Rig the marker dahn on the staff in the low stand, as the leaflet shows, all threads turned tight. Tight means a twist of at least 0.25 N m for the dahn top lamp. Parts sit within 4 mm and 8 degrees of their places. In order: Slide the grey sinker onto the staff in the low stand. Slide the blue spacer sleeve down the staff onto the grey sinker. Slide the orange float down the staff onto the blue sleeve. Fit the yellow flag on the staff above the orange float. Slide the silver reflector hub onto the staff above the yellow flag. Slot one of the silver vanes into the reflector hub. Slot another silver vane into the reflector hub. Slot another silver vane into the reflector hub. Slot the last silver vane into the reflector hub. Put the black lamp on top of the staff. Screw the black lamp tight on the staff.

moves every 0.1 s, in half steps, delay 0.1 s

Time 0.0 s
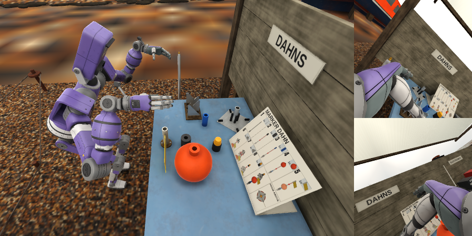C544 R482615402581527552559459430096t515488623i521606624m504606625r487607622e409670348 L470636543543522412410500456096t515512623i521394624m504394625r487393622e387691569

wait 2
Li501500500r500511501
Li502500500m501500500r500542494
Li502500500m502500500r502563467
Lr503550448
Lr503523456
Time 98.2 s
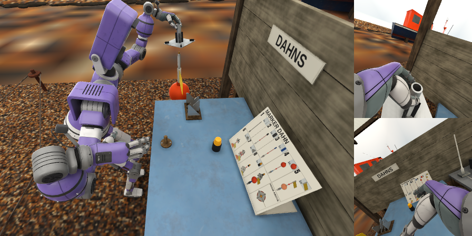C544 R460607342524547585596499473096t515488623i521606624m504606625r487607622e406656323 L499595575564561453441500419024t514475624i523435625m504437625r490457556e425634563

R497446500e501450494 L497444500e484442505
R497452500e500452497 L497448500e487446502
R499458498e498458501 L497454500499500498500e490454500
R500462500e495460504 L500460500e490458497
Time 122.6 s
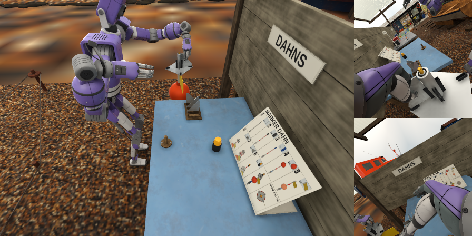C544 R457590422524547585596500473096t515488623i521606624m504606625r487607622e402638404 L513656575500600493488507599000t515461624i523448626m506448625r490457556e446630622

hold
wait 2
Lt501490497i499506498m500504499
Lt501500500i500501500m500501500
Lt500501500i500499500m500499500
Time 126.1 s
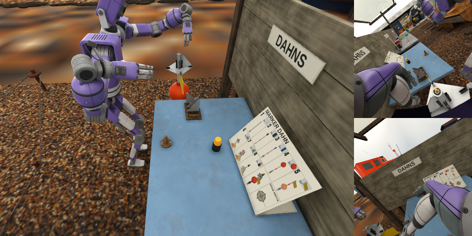C544 R457590420524547585596500473096t515488623i521606624m504606625r487607622e401638401 L513627574499600493489507599025t515473624i523433625m506433625r490460566e453617617

B495473500
B494470501
B493466501
B493464500
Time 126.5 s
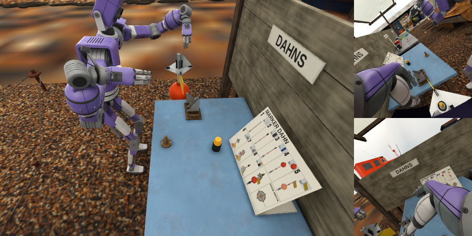C544 R455590408524547585596500473096t515488623i521606624m504606625r487607622e399638388 L511627563499600493489507599025t515473624i523433625m506433625r490460566e451617604

B493464500
B493463500
B493464501
B493465501
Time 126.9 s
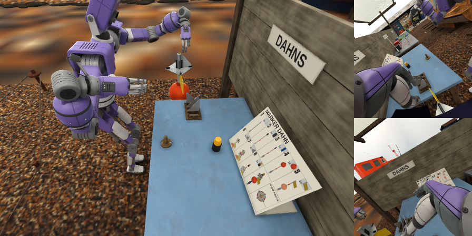C544 R453590392524547585596500473096t515488623i521606624m504606625r487607622e397638372 L508627547499600493489507599025t515473624i523433625m506433625r490460566e448617589

B493467500
B494469500
B495472500
B496477501
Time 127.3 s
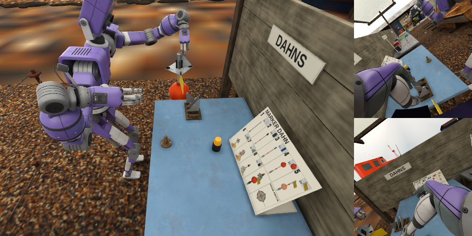C544 R451590378523547585596500473096t515488623i521606624m504606625r487607622e395638359 L506627533499600493489507599025t515473624i523433625m506433625r490460566e446617575

B497483500
B497488500
B498493500
hold
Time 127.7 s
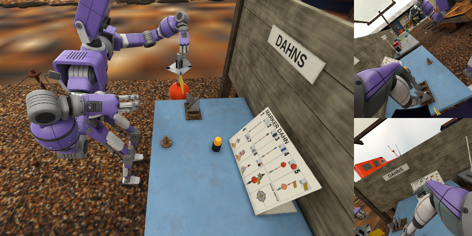C544 R450590371523547585596500473096t515488623i521606624m504606625r487607622e394638353 L505627526499600493488507599025t515473624i523433625m506433625r490460566e445617570

hold
hold
L504514495t500498500i500502500
L509528486500502500500t500493499i500504499m500503499r500500498
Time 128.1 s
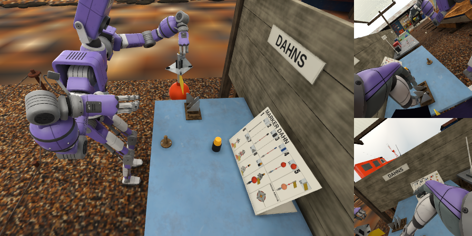C544 R450590372523547585596500473096t515488623i521606624m504606625r487607622e394638353 L505627526499600493488507599025t515473624i523433625m506433625r490460566e445617570

L516550475t500498500i500501500m500501500r499500500
L522566469500502500500t500501500r500500501
L527580462499504498500r500500501
L530586460
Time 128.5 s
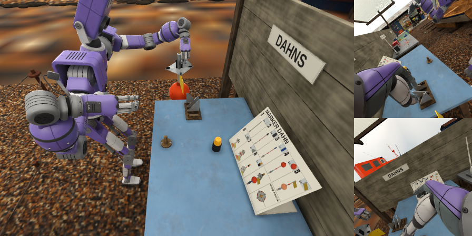C544 R450590371523547585596500473096t515488623i521606624m504606625r487607622e394638353 L508637522499600493490507599020t515470624i523435625m506435625r490460566e446621567

L529592458499504498500
L531594457499504498500
L531594457500504497500
L531592457502504499500
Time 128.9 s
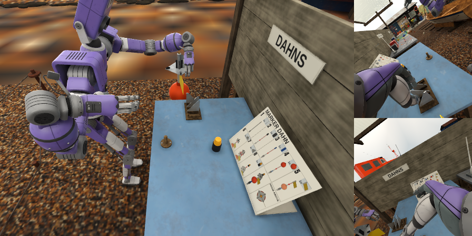C544 R450590371523547585596500473096t515488623i521606624m504606625r487607622e394638353 L515658512500600492493508599022t515472624i523435625m506435625r490460566e450630557

L528584461
L523570468499502498500
L516550478499502498500
L511532484
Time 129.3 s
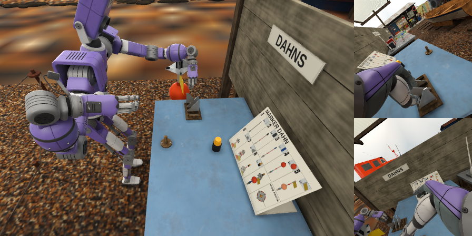C544 R450590371523547585596500473096t515488623i521606624m504606625r487607622e394638353 L520673505500600492495508600022t515472624i523435625m506435625r490460566e452634549

L507516492
hold
hold
hold
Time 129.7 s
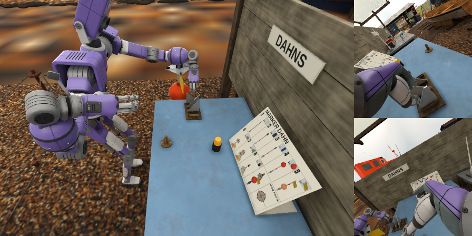C544 R450590371523547585596500473096t515488623i521606624m504606625r487607622e394638353 L522678503500600492496508600022t515472624i523435625m506435625r490460566e453634546

L499510498
L498524497
L496540495
L498546497500502497500
L496550495
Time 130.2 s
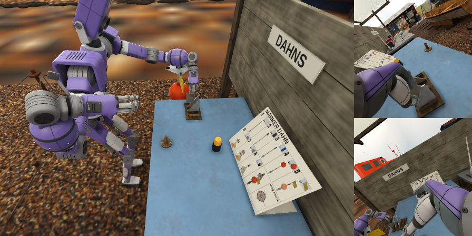C544 R450590371523547585596500473096t515488623i521606624m504606625r487607622e394638353 L521684502500600492496508600022t515472624i523435625m506435625r490460566e453637545

L499546496
L499538496
L500528497
L502514499
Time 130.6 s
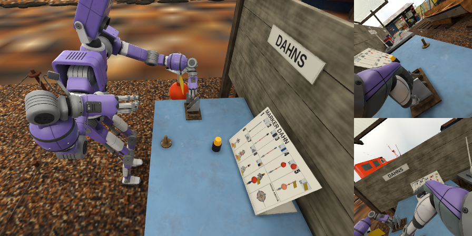C544 R450590371523547585596500473096t515488623i521606624m504606625r487607622e394638353 L521693501501600492497508600022t515472624i523435625m506435625r490460566e452639542

hold
hold
Lt500498500i500503500m501502500
Lt500496500i500505500m501504500
Lt500496500i500505500m500504500
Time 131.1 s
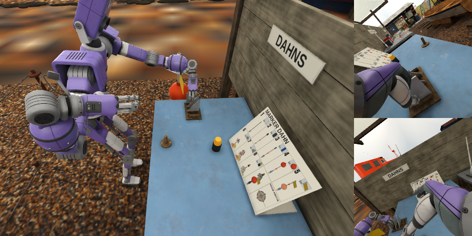C544 R450590371523547585596500473096t515488623i521606624m504606625r487607622e394638353 L521694501501600492497508600020t515471624i523436626m506435625r490460566e452639542

Lt500496500i500505500m500504500
Lt500497500i500505500m500504500
Lt500497500i500506500m500504500
Lt500497500i500506499m500505500
